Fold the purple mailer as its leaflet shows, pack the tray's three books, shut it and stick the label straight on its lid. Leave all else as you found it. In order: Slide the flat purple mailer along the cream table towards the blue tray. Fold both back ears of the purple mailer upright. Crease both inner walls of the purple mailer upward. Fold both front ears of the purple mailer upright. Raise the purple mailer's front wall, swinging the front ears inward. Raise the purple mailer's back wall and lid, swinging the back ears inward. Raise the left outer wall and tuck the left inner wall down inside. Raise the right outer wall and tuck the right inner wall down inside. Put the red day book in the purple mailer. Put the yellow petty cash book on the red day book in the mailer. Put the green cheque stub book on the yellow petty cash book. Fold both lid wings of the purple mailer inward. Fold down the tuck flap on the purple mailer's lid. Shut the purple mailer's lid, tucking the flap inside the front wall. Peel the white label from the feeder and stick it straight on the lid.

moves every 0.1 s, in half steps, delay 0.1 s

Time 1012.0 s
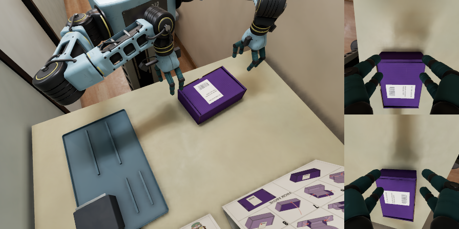C562 R500627352510598486448518584070t519457631i519543631m481543631r481457631e430588322 L576633386500600500553500415070t519543631i519456631m481456631r481543631e585600459

hold
L496498498
R496500500
hold
L497500501
hold
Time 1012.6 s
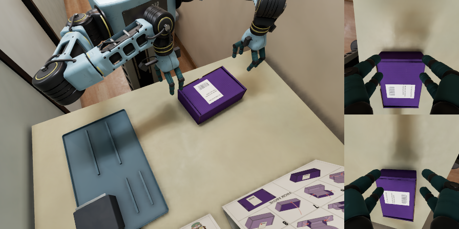C562 R500627352510598486448518584070t519457631i519543631m481543631r481457631e429588322 L576633386500600500553500415070t519543631i519456631m481456631r481543631e585600458

hold
hold
hold
hold
hold
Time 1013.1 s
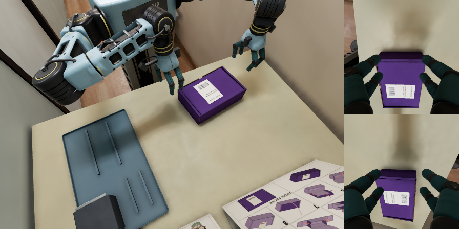C562 R499627352510598486448518584070t519457631i519543631m481543631r481457631e429588322 L576634386500600500553500415070t519543631i519456631m481456631r481543631e585600458

hold
hold
hold
hold
hold
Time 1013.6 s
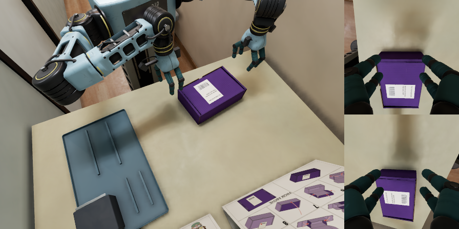C562 R499627352510598486448518584070t519457631i519543631m481543631r481457631e429588322 L576634386500600500553500415070t519543631i519456631m481456631r481543631e585600458

done
